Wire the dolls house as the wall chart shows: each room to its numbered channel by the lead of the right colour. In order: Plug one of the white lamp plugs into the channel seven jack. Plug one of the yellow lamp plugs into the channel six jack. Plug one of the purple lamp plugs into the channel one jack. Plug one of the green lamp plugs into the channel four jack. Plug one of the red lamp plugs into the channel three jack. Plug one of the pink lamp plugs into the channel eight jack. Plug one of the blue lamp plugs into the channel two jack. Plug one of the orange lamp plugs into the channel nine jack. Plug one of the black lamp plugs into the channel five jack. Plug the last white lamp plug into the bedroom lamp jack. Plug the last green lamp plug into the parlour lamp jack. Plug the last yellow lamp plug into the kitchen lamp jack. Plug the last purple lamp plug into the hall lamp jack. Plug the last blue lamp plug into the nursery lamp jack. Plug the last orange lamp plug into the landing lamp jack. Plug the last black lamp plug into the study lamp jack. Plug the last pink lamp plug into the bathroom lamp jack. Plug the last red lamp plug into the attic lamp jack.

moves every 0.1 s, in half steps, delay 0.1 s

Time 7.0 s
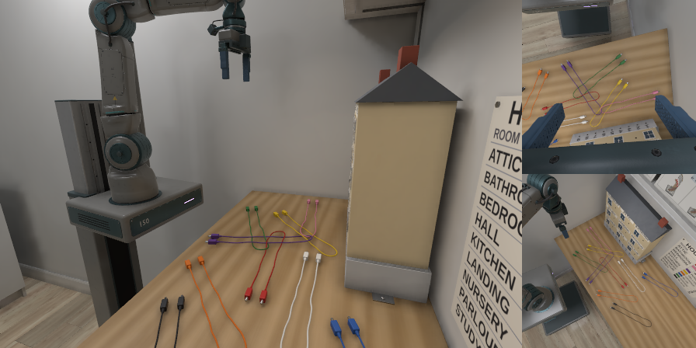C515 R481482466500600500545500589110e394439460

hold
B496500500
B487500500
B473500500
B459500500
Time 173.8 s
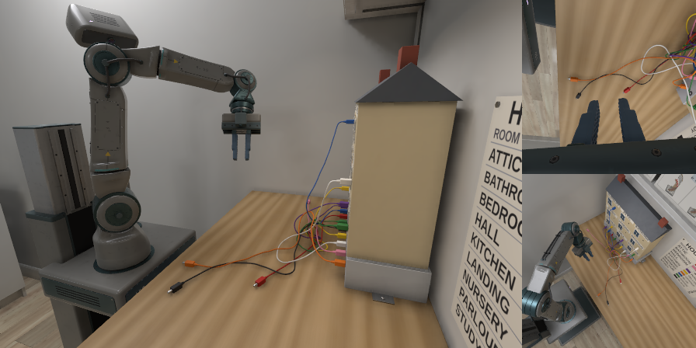C515 R483539430495589455600502495023e404475427

R443548449500564502500
R449548448500564502500
R455548448500564504500
R461548447498562504500
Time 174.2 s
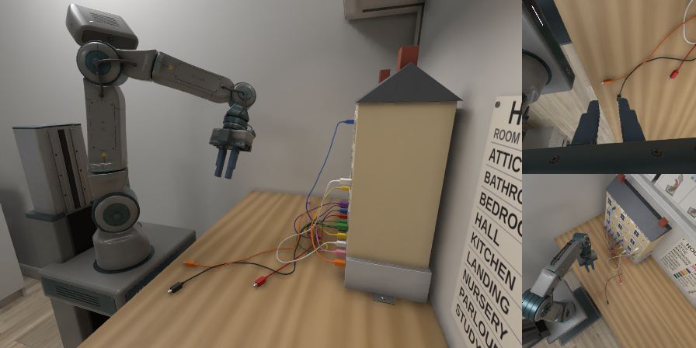C515 R471549419475589462587504451023e402475425

R467548445497562506500
R473546442495562506500
R479546442495562508500
R483546443495560510500
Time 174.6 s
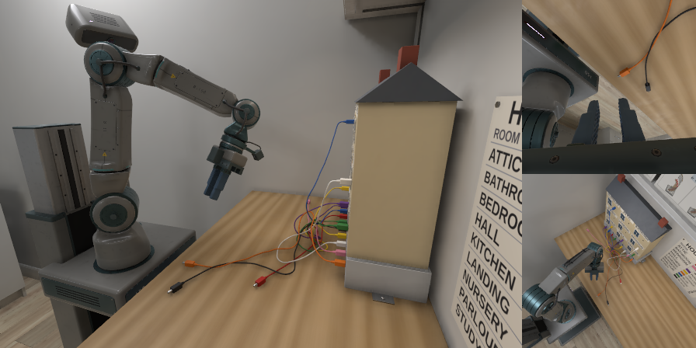C515 R465559407457587475558505418023e407475425

R487546443497560510500
R489546443497560510500
R491546443499558510500
R494556450501552510500
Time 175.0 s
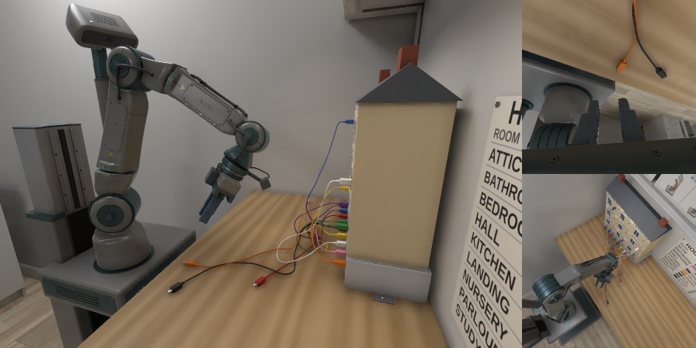C515 R462568396444583495517506402023e420478425

R495564460501544508500e580530493
R496562474501528506500
R499550488
R500528498500502500500
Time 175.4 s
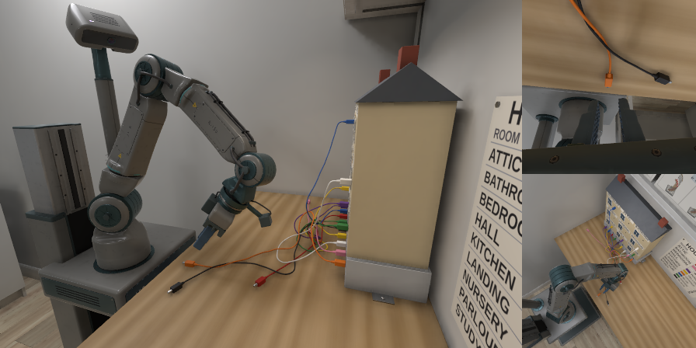C515 R461581389440579512490507401023e436484424

R500510500
hold
hold
R490512503500502496500
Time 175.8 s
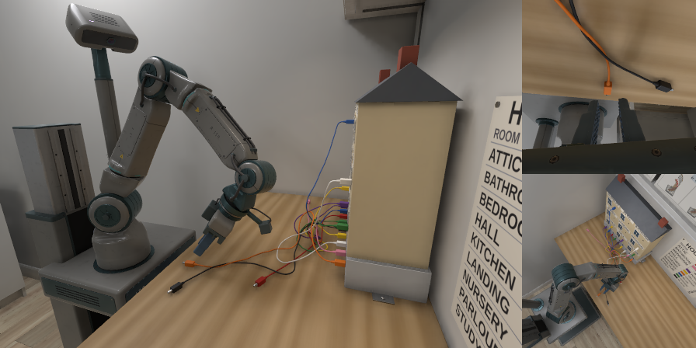C515 R461583388440579512490507401023e438485424

R480528506499504492500
R475538508497506490500
R475540508497506490500
R476536506
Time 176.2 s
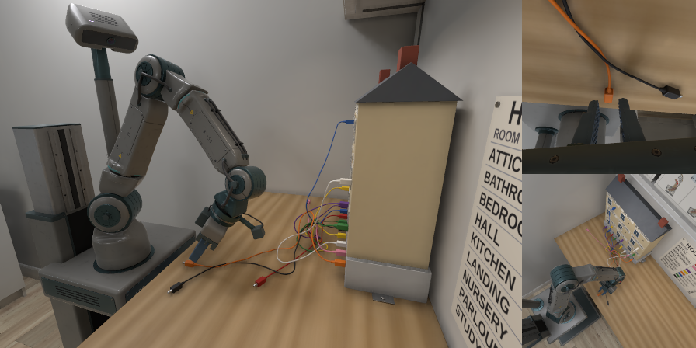C515 R457589390445582513487507401023e437484423

R480526504
R490514501
R498506500500500498500
R500500500
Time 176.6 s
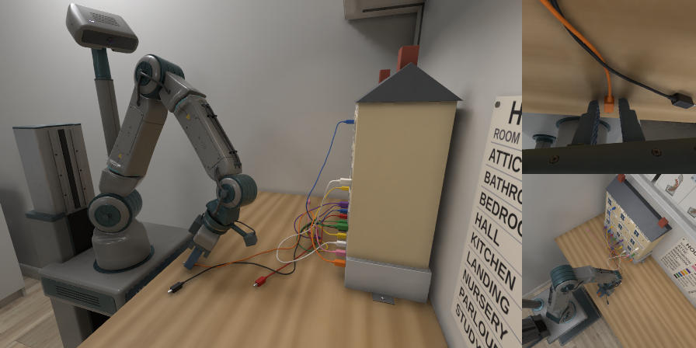C515 R454594390446583513487507401023e436484423

R500500500500500500477
hold
hold
hold
